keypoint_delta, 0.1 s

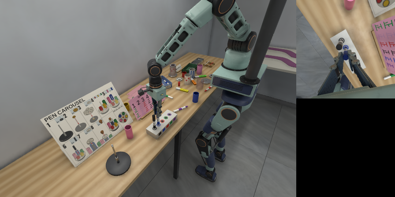R 5 587 649, 0 100 0, -56 0 83, 16. Base. Camera 1491, -5 60 80, 100 8 0

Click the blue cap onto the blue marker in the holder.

R500500500507500490493500510
